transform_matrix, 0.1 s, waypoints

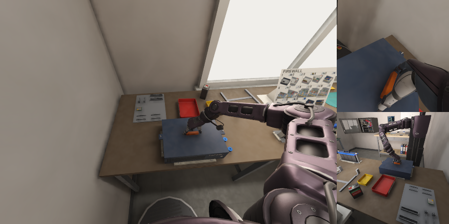R 438 -221 100, -1 0 -100, 12 99 0, 58, tips 13 -8 104, 13 87 105, 5 37 62, -9 34 55, -18 33 50. Base. Head -12 48. Camera 128 -20 657, 65 -14 -74, -21 -98 0
matrix: -0.993 0.118 -0.005 0.438 0.118 0.993 -0.002 -0.221 0.005 -0.003 -1.000 0.100; gripper: 0.058; thumb: 0.013 -0.008 0.104; index: 0.013 0.087 0.105; middle: 0.005 0.037 0.062; ring: -0.009 0.034 0.055; little: -0.018 0.033 0.050
base: 0.000 0.000 0.000
head: -0.211 0.837

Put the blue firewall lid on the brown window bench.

matrix: -0.993 0.118 -0.005 0.438 0.118 0.993 -0.003 -0.220 0.005 -0.003 -1.000 0.101; gripper: 0.055; thumb: 0.013 -0.006 0.105; index: 0.013 0.083 0.105; middle: 0.006 0.037 0.063; little: -0.017 0.032 0.050
base: 0.000 -0.001 0.000
head: -0.208 0.847
